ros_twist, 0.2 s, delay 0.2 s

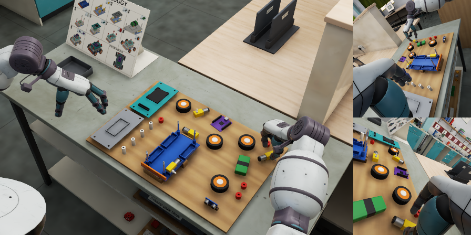R 995 -264 828, 3 6 -100, 56 83 6, 18, tips 21 31 153, 23 85 155, 9 54 93. L 637 261 985, 0 1 -100, -71 70 0, 119, tips 21 14 152, 30 -130 154, 6 -130 154. Base. Camera 111 -545 1905, 54 42 -72, 61 -79 0

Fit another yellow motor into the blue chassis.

right_twist: {linear: {x: 0.000, y: 0.001, z: -0.053}, angular: {x: 0.00, y: 0.00, z: -0.02}}
right_gripper: {position: 0.018}
right_thumb: {thumb_x: 0.000, thumb_y: 0.000, thumb_z: 0.000}
right_index: {index_x: 0.000, index_y: 0.000, index_z: 0.000}
right_middle: {middle_x: 0.000, middle_y: 0.000, middle_z: 0.000}
left_twist: {linear: {x: 0.000, y: 0.000, z: 0.000}, angular: {x: 0.00, y: 0.00, z: 0.00}}
left_gripper: {position: 0.119}
left_thumb: {thumb_x: 0.000, thumb_y: 0.000, thumb_z: 0.000}
left_index: {index_x: 0.000, index_y: 0.000, index_z: 0.000}
left_middle: {middle_x: 0.000, middle_y: 0.000, middle_z: 0.000}
cmd_vel: {linear: {x: 0.000, y: 0.000}, angular: {z: 0.00}}
